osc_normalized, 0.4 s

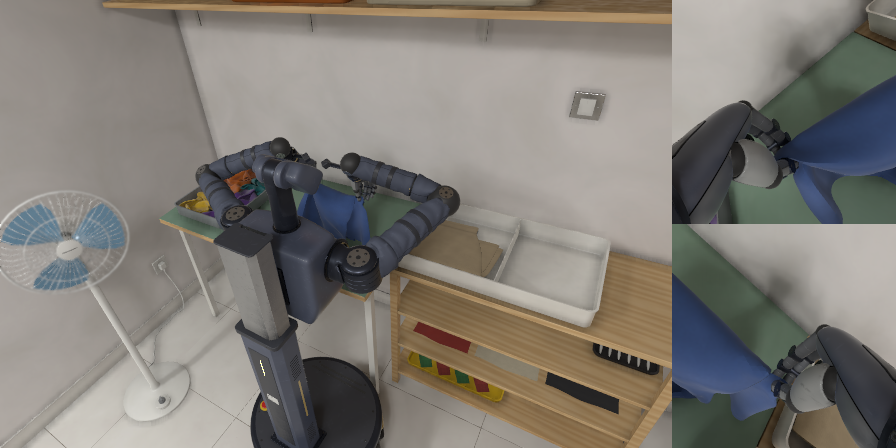R 456 5 1020, -1 3 -100, 99 15 -1, 0, tips 16 39 123, 20 53 125, 4 52 125, -13 47 122, -28 49 109. L 459 232 1019, -1 -3 -100, -100 7 1, 4, tips 17 -37 124, 21 -57 126, 4 -55 125, -13 -51 122, -27 -52 109. Base. Camera -640 -687 1880, 64 48 -60, 54 -84 -9

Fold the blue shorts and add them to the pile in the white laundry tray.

[0.159, -0.005, -0.208, 0.000, 0.000, 0.000, 1.00, 0.000, 0.000, 0.000, 0.000, 0.000, 0.000, 0.000, 0.000, 0.000, 0.000, 0.000, 0.000, 0.000, 0.000, 0.000, 0.154, -0.003, -0.204, 0.000, 0.000, 0.000, 1.00, 0.000, 0.000, 0.000, 0.000, 0.000, 0.000, 0.000, 0.000, 0.000, 0.000, 0.000, 0.000, -0.001, 0.010, 0.000, 0.000, 0.000, 0.000]
